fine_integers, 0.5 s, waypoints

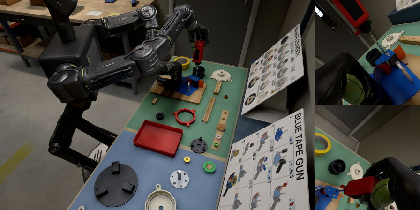R 591 120 264, 15 -13 -98, 62 78 -1, 36, tips 13 20 124, 22 69 125, 5 71 125, -13 73 122, -27 86 110. L 501 115 81, 26 24 -93, -67 -65 -35, 0, tips 21 -44 80, 17 -50 125, 6 -43 75, -10 -40 66, -22 -39 60. Base. Camera 403 -824 799, -3 71 -70, 100 -3 -7
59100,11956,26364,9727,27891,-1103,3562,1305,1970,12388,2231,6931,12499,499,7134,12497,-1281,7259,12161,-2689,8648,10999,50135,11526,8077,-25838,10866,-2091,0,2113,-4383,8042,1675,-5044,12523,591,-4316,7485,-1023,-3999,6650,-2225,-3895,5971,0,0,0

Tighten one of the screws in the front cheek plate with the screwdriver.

59207,11867,25907,10054,27818,-1215,2035,2749,6577,10390,2036,4632,11714,447,5749,12066,-1241,6503,11999,-2785,8695,11008,50065,11609,7547,-25879,10902,-1961,0,2109,-4395,8042,1657,-5445,12559,590,-4316,7476,-1003,-3991,6689,-2232,-3856,5992,9,15,2
